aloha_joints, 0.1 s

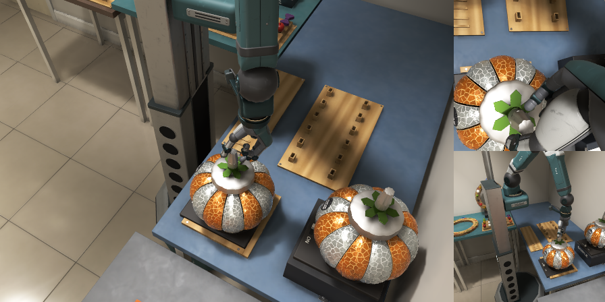R joints 59 39 121 20 -95, 228 -352 249, -49 -35 -80, 65 46 -60, 23, tips 15 20 124, 15 74 125, 6 43 74. Torso joints 935. Base. Camera 419 -863 978, -23 56 -79, 92 38 0
[1.037, 0.674, 2.110, 0.356, -1.650, 0.24, 0.015, 0.020, 0.124, 0.015, 0.074, 0.125, 0.006, 0.043, 0.074, 0.935, 0.000, 0.000, 0.000]

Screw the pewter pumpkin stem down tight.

[1.034, 0.648, 2.176, 0.316, -2.136, 0.24, 0.015, 0.020, 0.124, 0.015, 0.073, 0.125, 0.007, 0.044, 0.074, 0.935, 0.000, 0.000, 0.000]
